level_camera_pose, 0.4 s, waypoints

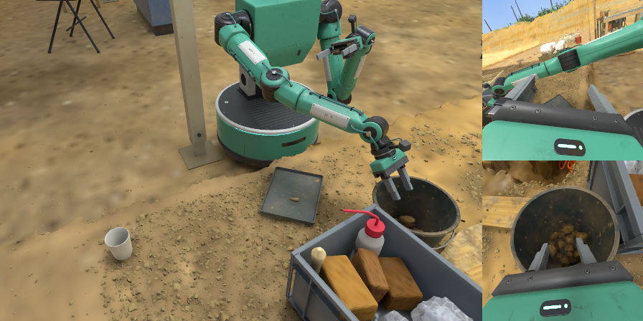R 478 744 724, 42 73 -54, -80 2 -60, 55. L 334 526 1238, -75 7 -66, -58 42 70, 110. Camera 1205, -1 65 76, 100 2 0
R619686431542573446420502440055 L584631560425507434442542570110

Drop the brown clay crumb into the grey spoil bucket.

R617681434542573446420502440091 L583631560425507434442542570110
